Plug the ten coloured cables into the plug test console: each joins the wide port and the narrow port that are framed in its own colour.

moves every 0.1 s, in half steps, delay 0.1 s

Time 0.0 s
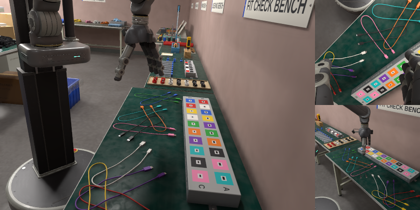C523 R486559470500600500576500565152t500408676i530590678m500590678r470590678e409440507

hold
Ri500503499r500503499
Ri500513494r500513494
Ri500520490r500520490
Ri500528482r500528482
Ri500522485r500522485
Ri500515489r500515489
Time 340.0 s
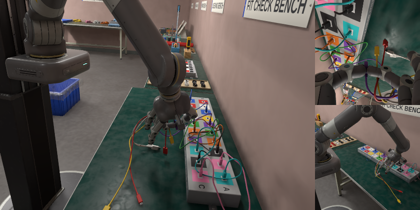C523 R523594431516584552403524491001t500485658i530594676m500509659r470595677e444466421

R551490549515530551500e578544540
R561496551510522540500e570548534
R571506546505510520500
R566526537
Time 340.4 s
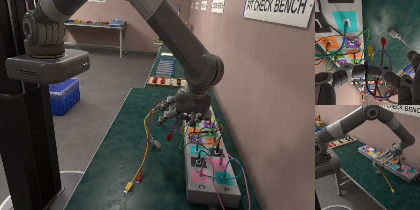C523 R535592442499581559401490511001t500485658i530594676m500509659r470595677e461475430

R549550525
R529560512
R512554503
R504536500
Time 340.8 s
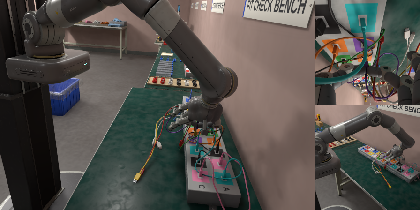C523 R545604447498581559401489511001t500485658i530594676m500509659r470595677e472489432

R500516500t500513492m500480488r500499500
Rt500510495i500498501m500485492r500498501
Rt500507497m500490495r500497501
Rt500507496i500499500r500499500
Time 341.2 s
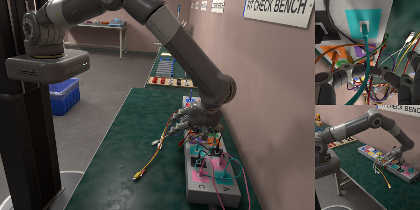C523 R545606447498581559401490511001t500484658i530594677m500509660r470594677e472490432

Rm500489494r500500499
Ri500501499r500502499
R500500502
R500500508500496500500
R501502512500492500500
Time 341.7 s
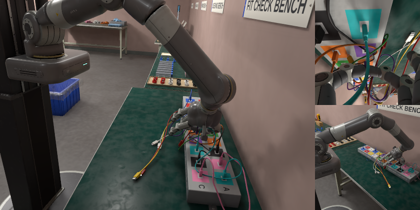C523 R545606447499581559401490512001t500484658i530593676m500509660r470594676e472490432

R501506510500492500500
R500510506500492500500
R500514502500492500500
R500516502
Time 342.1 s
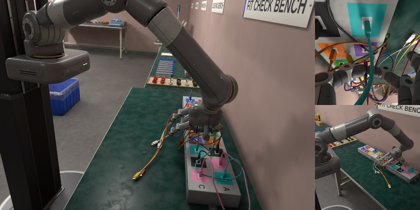C523 R545607449495581558401490505001t500484658i530594676m500509660r470594676e473492433

R500514498
R500512496
R500508492
R497504490
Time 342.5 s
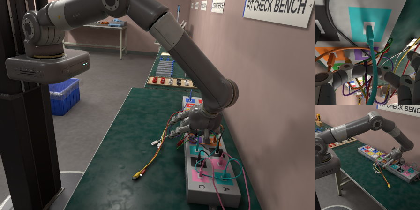C523 R545611449494581558401490504001t500484658i530594676m500509660r470594676e475495433

R497500490
R500500492
hold
hold
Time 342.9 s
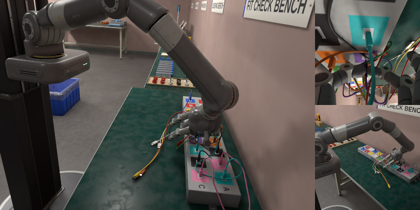C523 R545611447494581558401490504001t500484658i530594676m500509660r470594676e474496432

hold
R500500496508502496500
R500500494514504493500
R498502494510504495500t500508495i500501500m500488493e487512473
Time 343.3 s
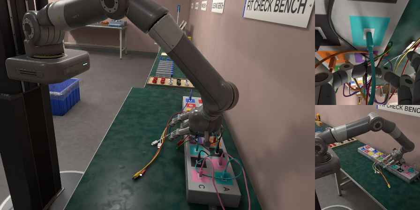C523 R545611447495580560400491504001t500484658i530594676m500509660r470594676e474496431

R498504500504502498500t500508496m500489494
R500506504
R500506500
R500506498
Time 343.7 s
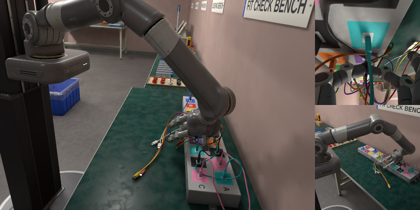C523 R545612446498577564400493505001t500484658i530595676m500509660r470594676e472498427

R500506498t500508495m500488493
Rt500510494m500486492
Rt500511494m500484491
Rt500512493m500482489
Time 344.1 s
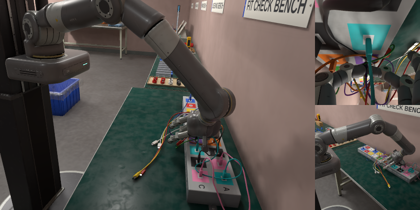C523 R545612446498577564400493505001t500484658i530595676m500509660r470594676e472499427

Rt500514492m500480487
R500504502498500500500t500515491m500478486
R500500502492502500500
R498496504488504501500
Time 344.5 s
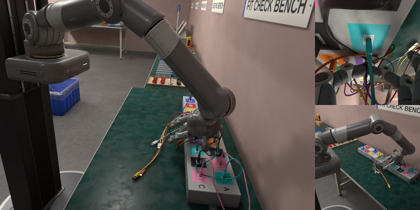C523 R545612446499579562400493506001t500485658i530595676m500509660r470594676e472497428

R498496504490504501500t500513492i500499500m500480487
R500500502t500510494i500498501m500484491r500498501
R500504502t500507496i500497501m500489494
R500504500i500499501r500499500
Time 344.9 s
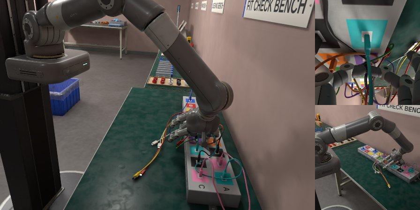C523 R545612446500581558401493508001t500485658i530593677m500509660r470593677e472494430

R500506500t500509495i500501500m500486493r500501500
R500508500t500510494m500484491
Rt500512493m500482489
Rt500513492m500480488
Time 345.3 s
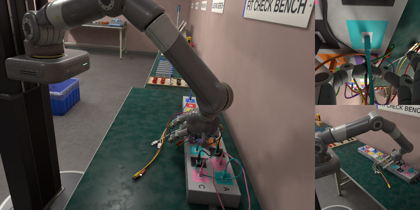C523 R545613446500581558401494508001t500485658i530594677m500509660r470594677e472494430

Rt500514491m500478486r500500499
Rt500515491m500477485
R498506500500498500500
R498502500500496500500r500501500
R500498500500492500500
R500498500500490500500
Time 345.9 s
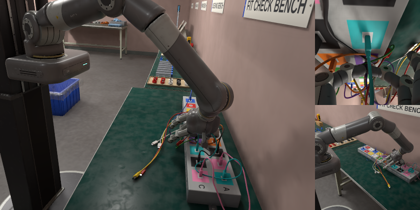C523 R545612446499581558400494507001t500485659i530594677m500509660r470594676e473494430

R500500500500490500500t500514492m500479487r500499500
R498502500t500512493m500482489
R498504500t500509495i500498501m500487493r500498501
R498506500i500499500m500486492
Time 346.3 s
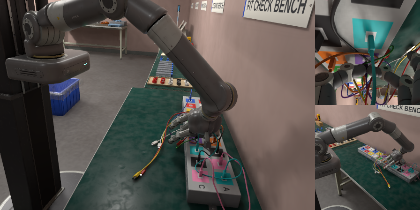C523 R545612446495581558400494500001t500485659i530594677m500509660r470594676e474496431

R500508500t500511494m500484491r500500501
Rt500512493i500501499m500482489r500501500
Rt500513492m500480487
Rt500515491m500478486
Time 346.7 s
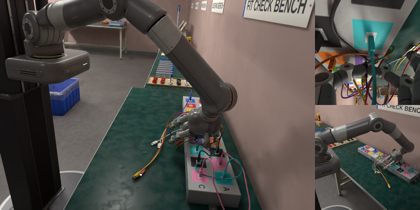C523 R545613446495581558400494500001t500485659i530593677m500509660r470594677e474496431

Ri500501500m500477485
R498506500t500518489i500501500m500474482r500501499
R498510500t500522485m500468475
R498514500t500523484m500467473
R498520500
R498526500
R498528502
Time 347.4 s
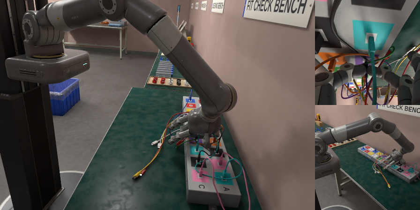C523 R545613446496581558400494500001t500485658i530595676m500509660r470595676e474497430

R498530502
R498528502
R498530502
R498532500
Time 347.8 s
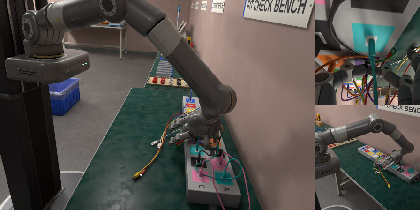C523 R545614446496581559400495501001t500485658i530595676m500510660r470595676e474498430

R496530500
R496518500
R496508500
R498506502
hold
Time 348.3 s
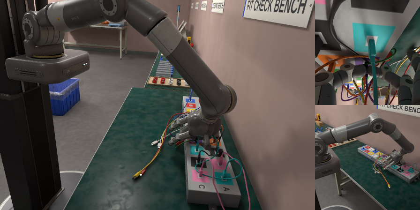C523 R545614446496581558400494500001t500485658i530595676m500510660r470595676e474497431

hold
R498504500t500519486i500503499m500470477r500502499
R498502500t500507495i500514492m500487490r500514493
R500500500t500492499i500517491m500509499r500517491
R500496496t500486501i500520487m500517500r500522487
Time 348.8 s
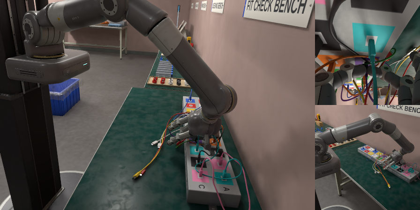C523 R545614446495581558400494500001t500485658i530602673m500509659r470602673e474497431

R501476486t500484501i500518487m500520501r500516489
R503452474t500489501i500513490m500514502r500513489
R502430464t500495500i500508493m500505501
R496416460r500504496e477462489
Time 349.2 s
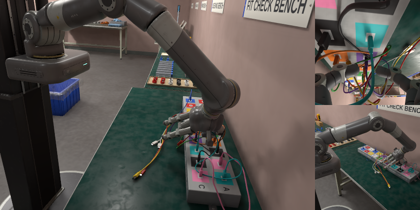C523 R545607442495581558400494501033t500471658i530623659m500528660r470621660e473495430

R478408469498506502500m500499500
R463408486494516506500t500501500
R453430513488532509500
R450458535487544511500
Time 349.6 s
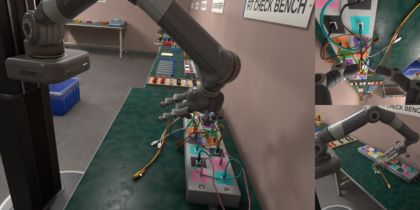C523 R540587437499583555401492511033t500471658i530624657m500527660r470625657e465480431

R447480549485550513500
R449494555485554511500
R453504563486556509500
R457514562488558507500
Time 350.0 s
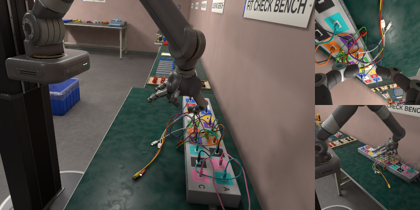C523 R529584448513589543414488550032t500471658i530624657m500527660r470625657e454457444

R461524562490558505500e476454575
R463530560492558504500e488466583
R471538556494554502500e498480570
R478544547496550498500e504494540
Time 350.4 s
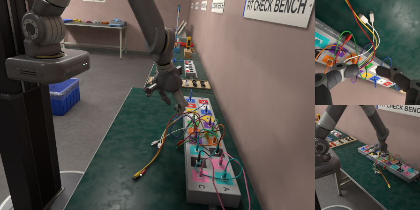C523 R521589461526592528446490584032t500471658i530624657m500527660r470625657e448446461

R490548533498534498500e515508515
R499544522498516500500e528518503
R505530512500504500500e522516499
R502510506e508506500
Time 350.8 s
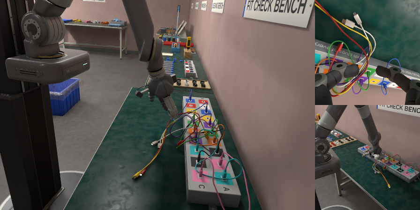C523 R519599468532593520466492594032t500471658i530624657m500527660r470625657e452447466

hold
hold
hold
hold
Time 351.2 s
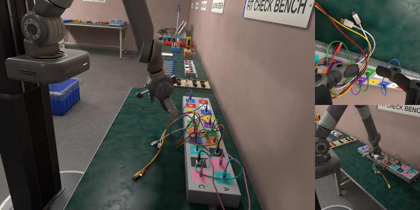C523 R519600468532592520465492593032t500471658i530624657m500527660r470625657e453448466

R504512502
R508526504
R508530504
R506526506
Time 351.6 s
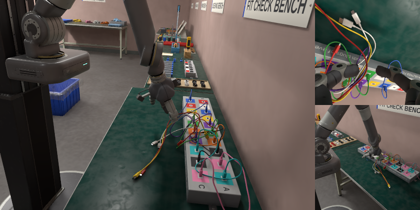C523 R520604469532593520465491593032t500471658i530624657m500527660r470625657e455450465

R506522504
R506520504
R506514502
R502510502
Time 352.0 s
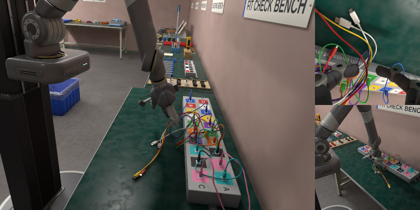C523 R521609469532593520465491593032t500471658i530624657m500527660r470625657e459454462

hold
hold
hold
Rt500504500m500495500
hold
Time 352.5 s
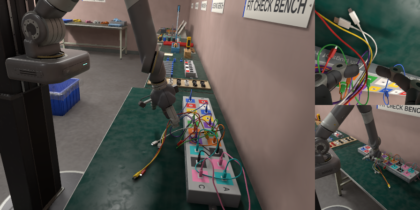C523 R522609470532592520465492593032t500471658i530624657m500527660r470625657e460455461

Rt500504500m500495500
Rt500503500m500495500
Rt500503500m500495500
Rt500503500m500495500
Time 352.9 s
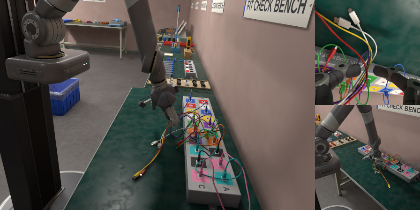C523 R522609470532592520465491593021t500476658i530624657m500520660r470625657e460455461

Rt500504500m500495500
Rt500504500m500495500
Rt500504500m500495500
Rt500504500m500495500
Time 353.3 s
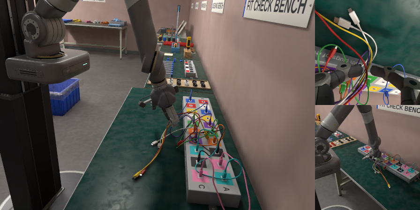C523 R522609470532592520465491593012t500479658i530624657m500515660r470625657e460455461

Rt500504499m500495500
Rt500505499m500495500
Rt500505499m500495500
Rt500504500m500495500
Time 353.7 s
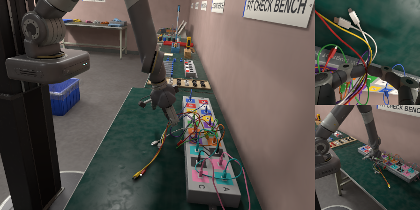C523 R522609470532592520465491593002t500483658i530624657m500509660r470625657e460455461

Rt500505500m500495500
Rt500505499m500494499
Rt500502498i500500501m500496498r500500501
Rt500505497i500497503m500492496r500496503
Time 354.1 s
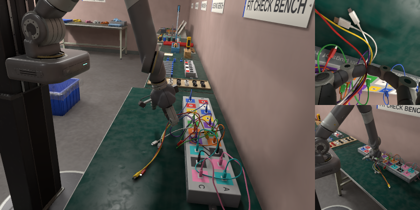C523 R522609470532592520465491593000t500485660i530624657m500508662r470625657e460455461

Rt500507496i500493506m500490494r500493506
R496492502t500507496i500493506m500490494r500493506
R486478505i500492506r500492506
R474460509i500492506r500492506
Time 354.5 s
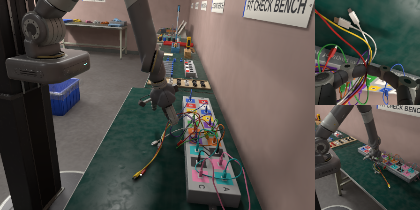C523 R521608470532592520465492593000t500485659i530619662m500508661r470618662e459454461

R467448514i500492506r500492506
R461440516i500492505r500492505
R459436520500498500500i500492505r500492505
R461436524500492500500i500492505r500492505
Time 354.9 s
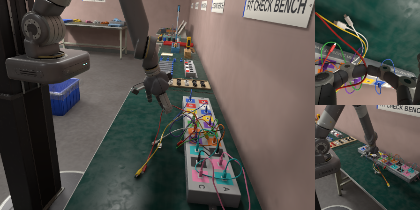C523 R513596473533592520465492593000t500485659i530609669m500508661r470609669e449445467

R463436528498482498500i500492505r500492505
R466438530498474498500i500492505r500492504
R470440536496466496500i500494503
R478442541496462496500r500496502
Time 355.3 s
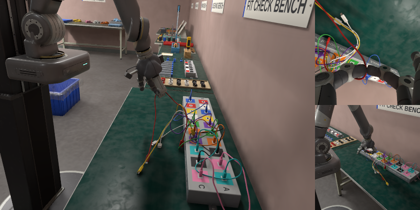C523 R505581480531592524451494587000t500485659i530600674m500508661r470599674e433436475

R482446547496458494500r500496501
R489450553498456492500i500498500r500497501
R495454558498454492500i500498501
R501458562498454492500i500498501
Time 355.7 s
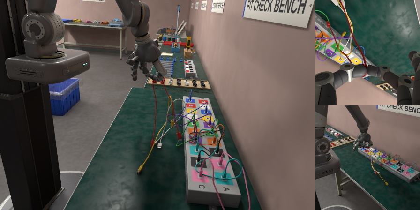C523 R502569491528591530425501566000t500485659i530596676m500508661r470594676e420431478

R503462566497456490500
R508466568499458488500
R512472569499460490500
R516476571499464490500
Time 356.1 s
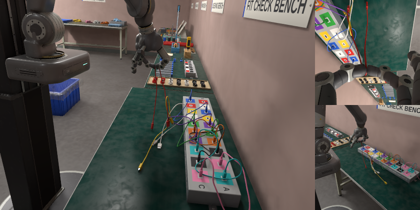C523 R502561506523590537408508538000t500485659i530595676m500508661r470594676e416430480

R516478573501468490500
R516480571502474492500
R518484567502480494500
R515486559502486496500
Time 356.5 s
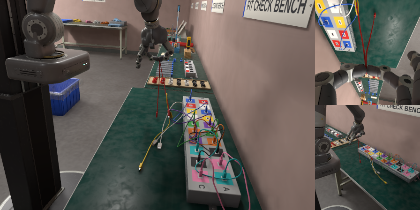C523 R506557522520589542402515516000t500485659i530595676m500507661r470594676e418431482

R513488547
R508492532
hold
hold
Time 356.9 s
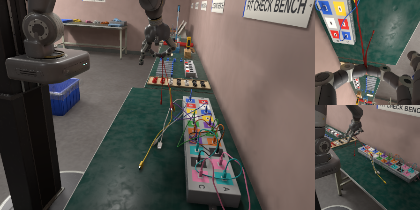C523 R508555531519588543402516511000t500485659i530595676m500507661r470594676e420431484

hold
hold
hold
hold
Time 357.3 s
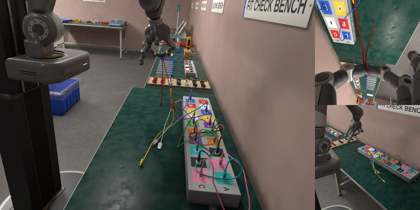C523 R508555531519588543402516512000t500485659i530595676m500507661r470594676e420431484

hold
hold
hold
hold
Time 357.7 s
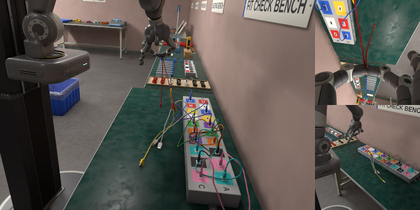C523 R508555531519588543402516512000t500485659i530595676m500507661r470594676e420431484

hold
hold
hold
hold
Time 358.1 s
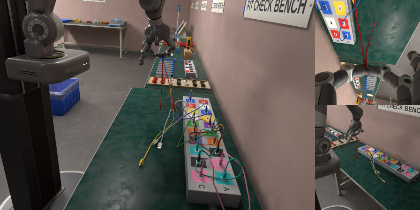C523 R508555531519588543402516512000t500485659i530595676m500507661r470594676e420431484

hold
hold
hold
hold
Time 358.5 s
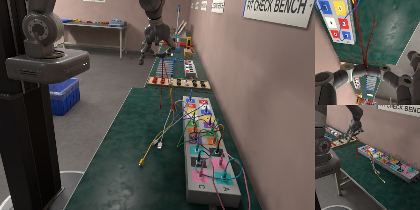C523 R508555531519588543402516512000t500485659i530595676m500507661r470594676e420431484

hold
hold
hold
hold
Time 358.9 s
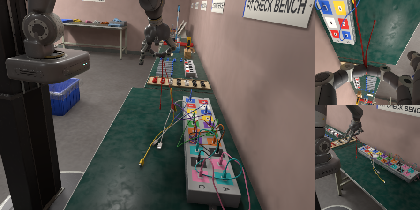C523 R508555531519588543402516512000t500485659i530595676m500507661r470594676e420431484

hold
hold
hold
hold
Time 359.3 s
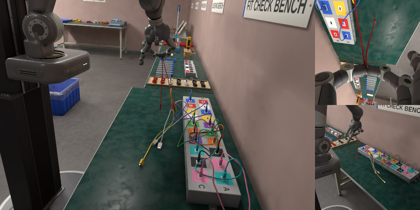C523 R508555531519588543402516512000t500485659i530595676m500507661r470594676e420431484

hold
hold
R497498518
R492496536
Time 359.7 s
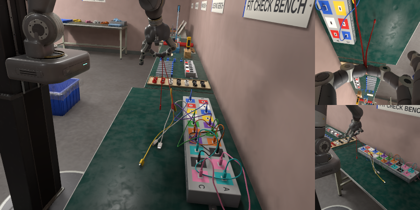C523 R508555531519588543402516512000t500485659i530595676m500507661r470594676e420431484

R487496553
R485496565
R486494573500500502500
R488494573
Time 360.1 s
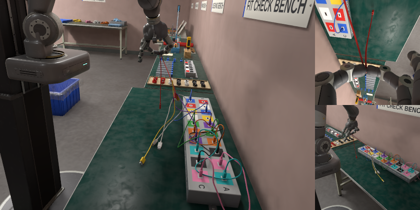C523 R506554544519588543402515512000t500485659i530595676m500507661r470594676e420431487

R489498561502498502500
R490498547502498502500
R494498540e501502524
R492498540e496502534
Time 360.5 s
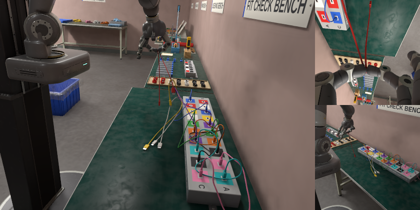C523 R504553556517588543402514511000t500485659i530595676m500507661r470594676e422432490

R492500542e494504536
R496500538500500502500e496506536
R496500538e494506538
R494500538e492506536
